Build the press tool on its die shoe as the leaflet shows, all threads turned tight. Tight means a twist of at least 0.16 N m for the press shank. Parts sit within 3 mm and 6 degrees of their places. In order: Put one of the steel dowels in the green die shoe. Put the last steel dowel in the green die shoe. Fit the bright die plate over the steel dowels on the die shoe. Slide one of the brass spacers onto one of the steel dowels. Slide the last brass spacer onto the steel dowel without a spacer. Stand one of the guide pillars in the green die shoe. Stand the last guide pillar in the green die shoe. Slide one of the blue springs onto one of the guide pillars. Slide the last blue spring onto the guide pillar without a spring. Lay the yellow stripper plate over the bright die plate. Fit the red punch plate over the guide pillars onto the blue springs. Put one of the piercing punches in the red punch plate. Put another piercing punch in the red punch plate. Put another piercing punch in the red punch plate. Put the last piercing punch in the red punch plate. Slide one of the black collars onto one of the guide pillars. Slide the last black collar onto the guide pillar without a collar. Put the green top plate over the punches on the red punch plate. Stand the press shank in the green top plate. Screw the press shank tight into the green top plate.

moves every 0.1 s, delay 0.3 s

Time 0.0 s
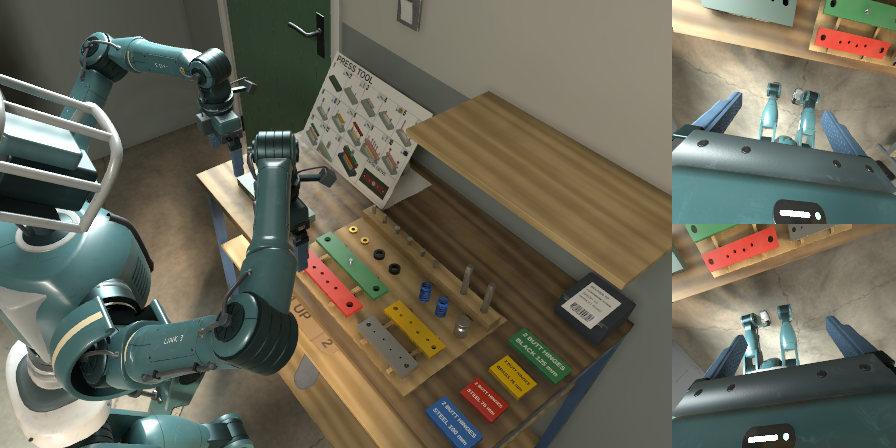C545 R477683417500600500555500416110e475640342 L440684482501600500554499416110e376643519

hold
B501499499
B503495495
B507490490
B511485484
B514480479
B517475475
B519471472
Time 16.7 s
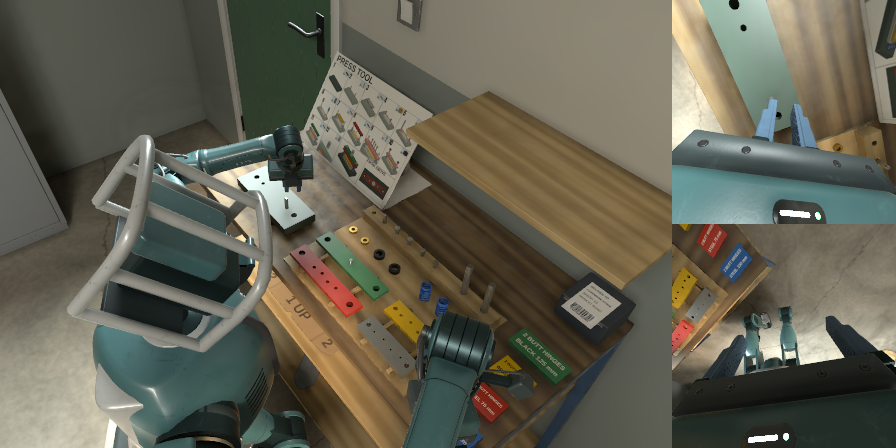C545 R534683330500600500514500401110e501640264 L474738521499594533600499505020e402700487

L552500486500512500500
L552500487501512499500
L552501486500511499500
L552500486500511499500
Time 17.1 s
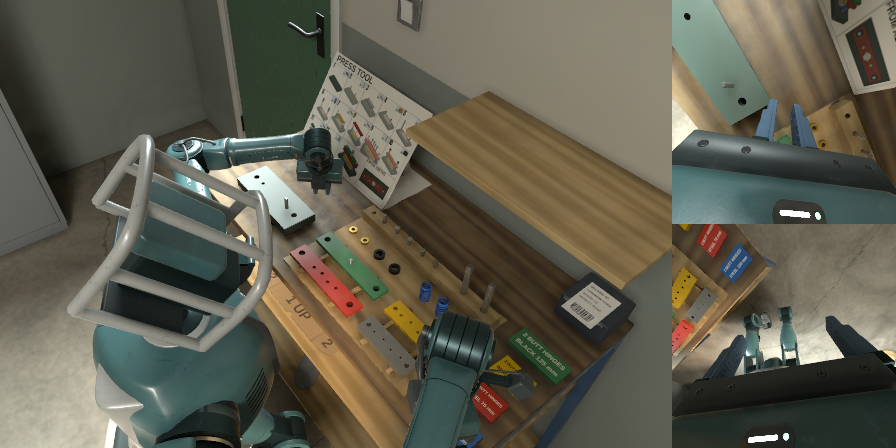C545 R534683331500600500514500401110e501640264 L494736515504594533599500489020e417693495

L550501487500511500500
L544504489500511500500
L536508491500509499500
L525512494500506499500
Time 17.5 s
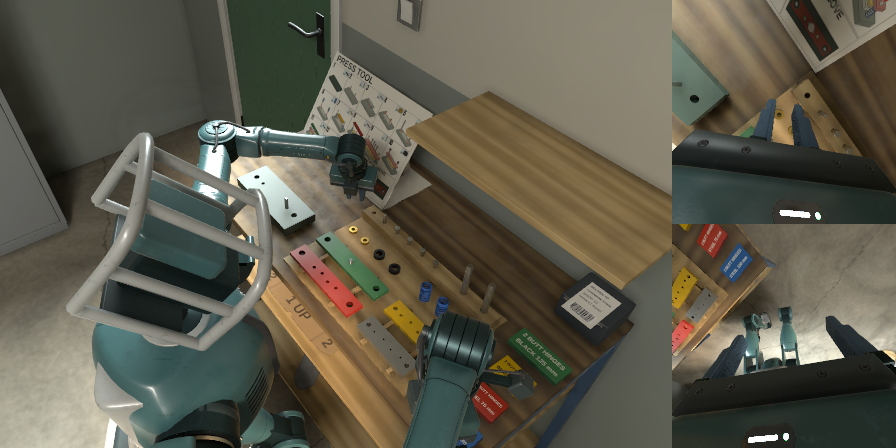C545 R534683330500600500514500401110e501640264 L516736510510594532596499473023e436683498

L515514496
L507512498500502500500
L502508499
L500504500
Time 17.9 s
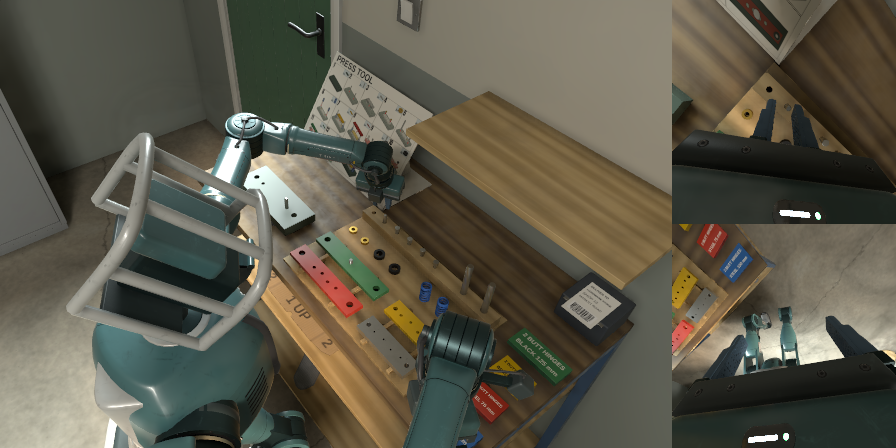C545 R534683330500600500514500401110e501640264 L532739506514594531592499461023e450679497

hold
hold
hold
L500502500
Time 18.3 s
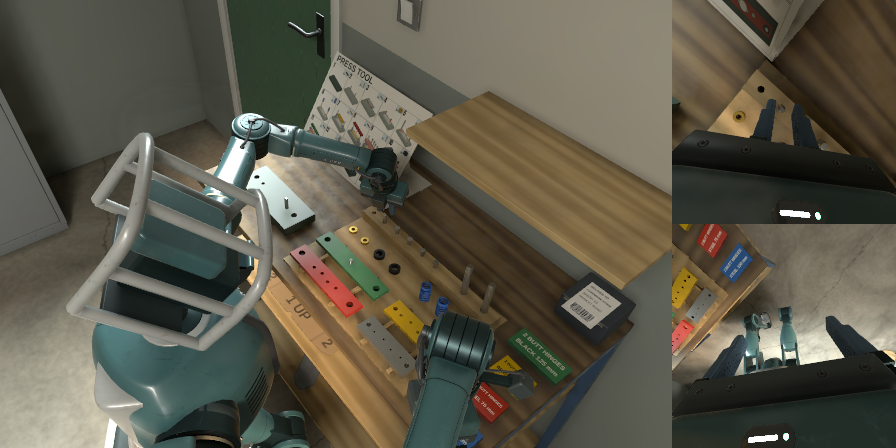C545 R534683330500600500514500401110e501640264 L534743505514594531591499459023e452679497

L499506500500500499500
L499512500
L499516500
L500515500
L500511500
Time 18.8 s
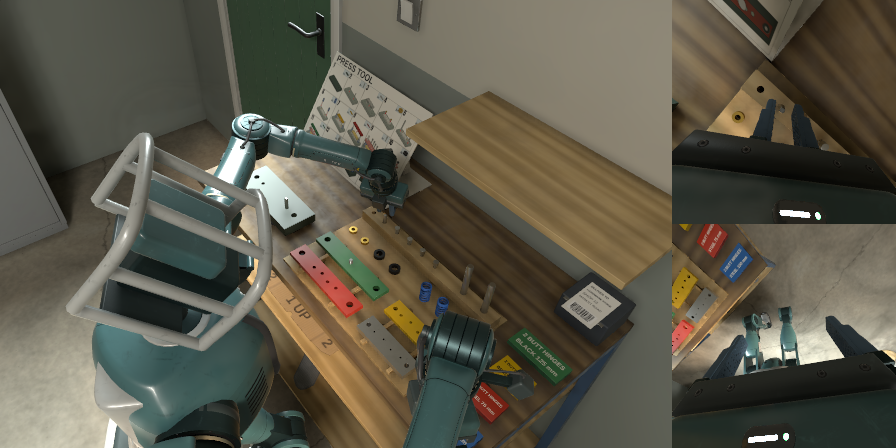C545 R534683330500600500514500401110e501640264 L534744505515594531591499459023e452680497

L500505500
L500502500
hold
L500500500500499500476
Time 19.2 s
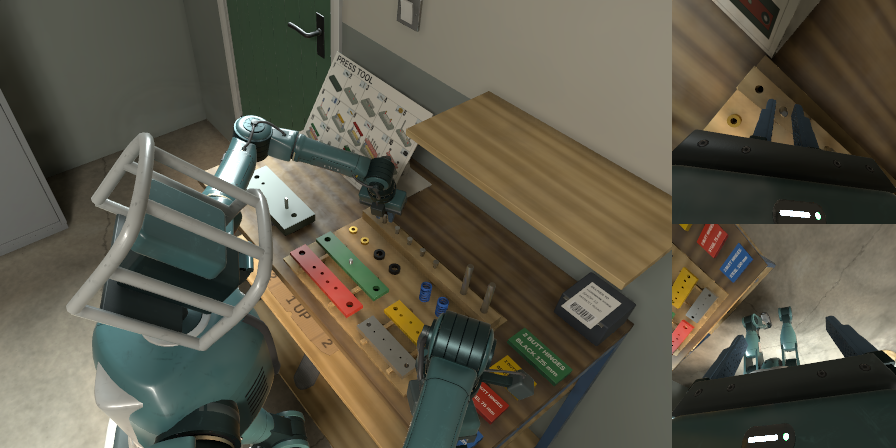C545 R534683330500600500514500401110e501640264 L534750505515594531591499459023e453681497

hold
hold
hold
hold
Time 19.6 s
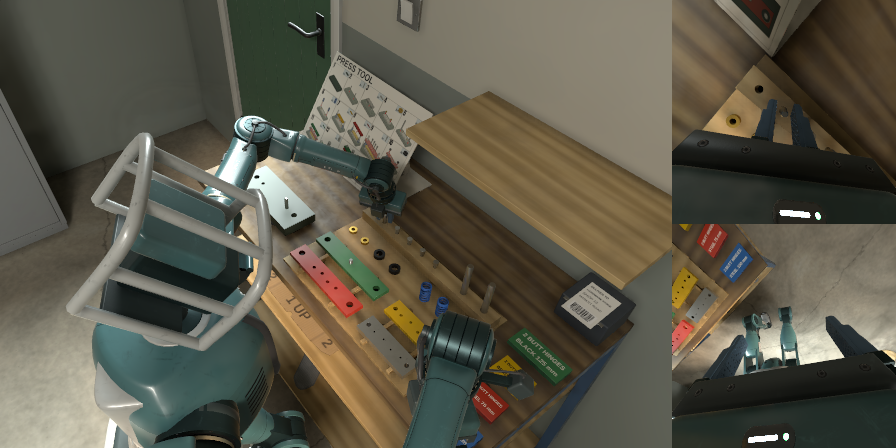C545 R534683330500600500514500401110e501640264 L534751505515594531592499460016e453681497

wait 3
L500489500
L500478500
L500474500
L498476501
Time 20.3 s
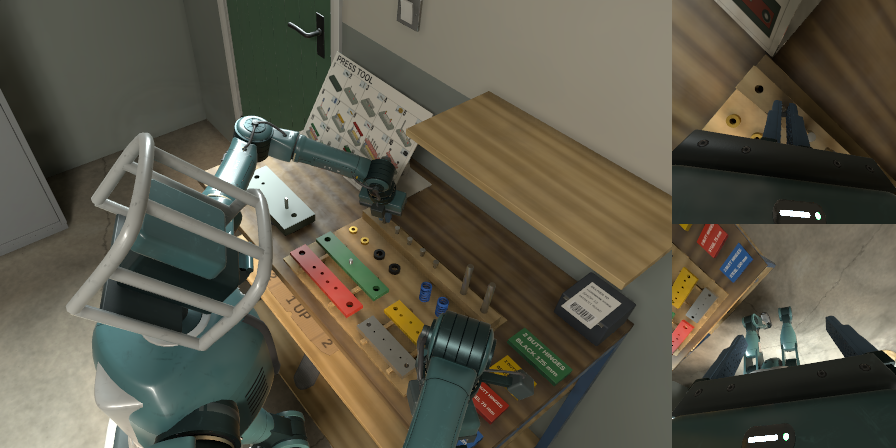C545 R534683330500600500514500401110e501640264 L534751505515594531592499460008e453681497

L492479504500499500500
L484483508500497500500
L473487514500495500500
L464489519500494500500
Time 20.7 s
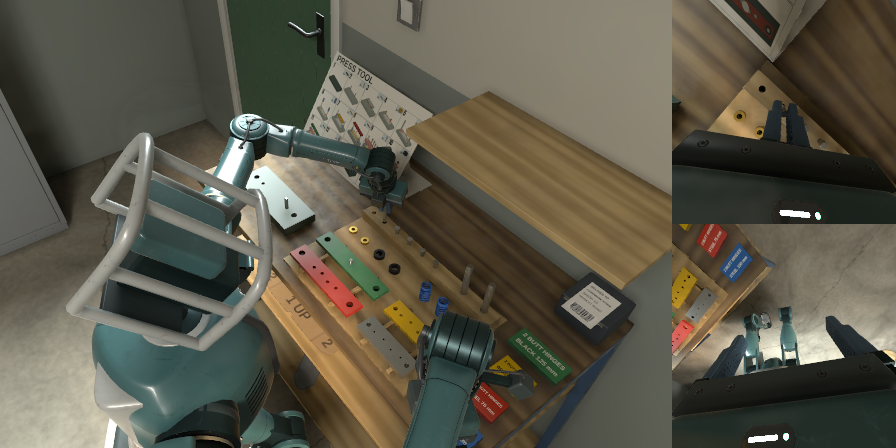C545 R534683330500600500514500401110e501640264 L533741505515594531592498460008e451680497

L456493523500492500500
L453495524500491500500
L451497524500491501500e459520495
L450498525500492501500e461522493
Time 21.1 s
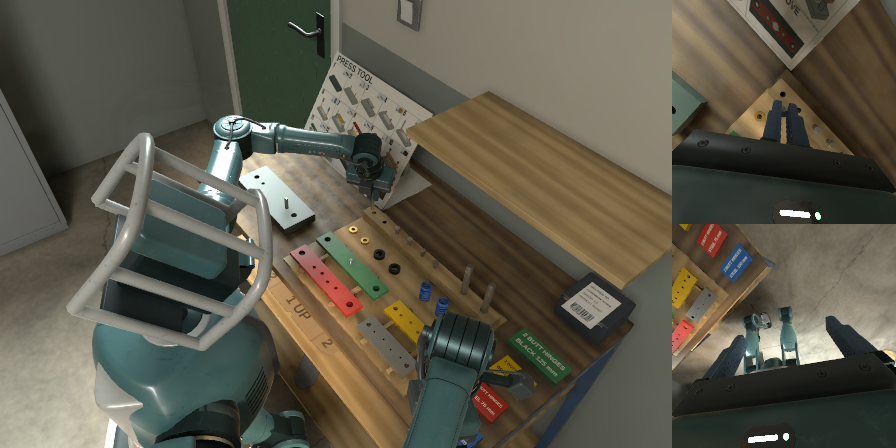C545 R534683330500600500514500401110e501640264 L523735511513594532594498466008e440682498

L451500525500492501500e462524490
L451501525500491500500
L451502525500491500500
L450503525500491501500
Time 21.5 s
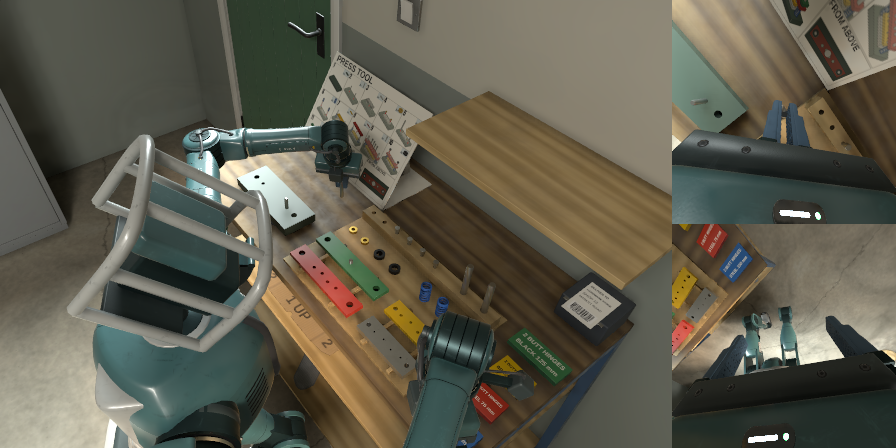C545 R534683330500600500514500401110e501640264 L502733521509594533597498478008e423690496

L451503525500491501500
L450505525500491501500e474514485
L451506525500491500500e477514485
L452507524501491500500e479511485
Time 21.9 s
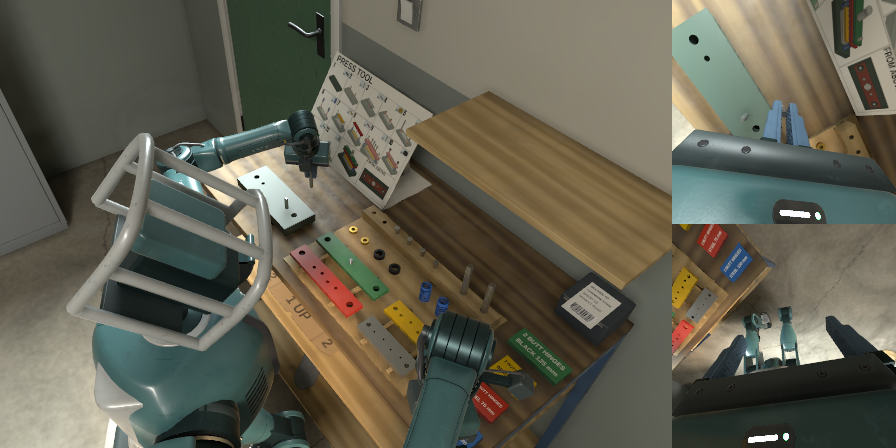C545 R534683330500600500514500401110e501640264 L481734531505594533599498490008e408698491

L457507521501492501500e484506488
L463509518500494501500e487505490
L474510514500496500500
L483511509500497500500
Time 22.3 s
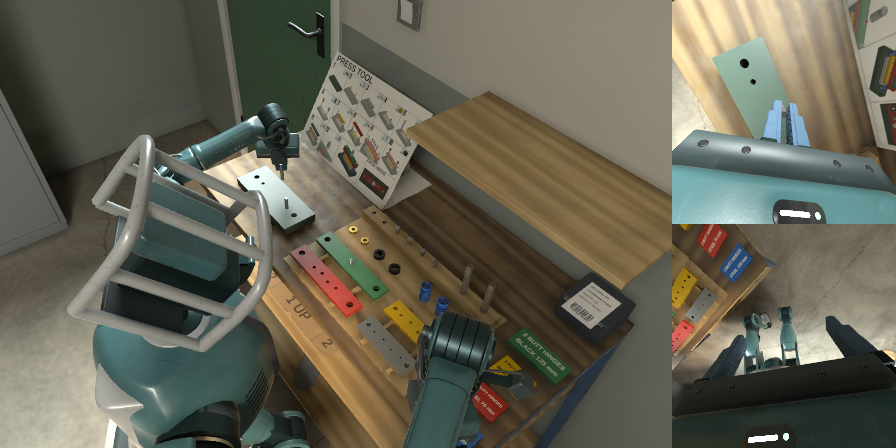C545 R534683331500600500514500401110e501640264 L460737542501594534600498503008e398703485

L492511504
L497512501
L500508500
hold
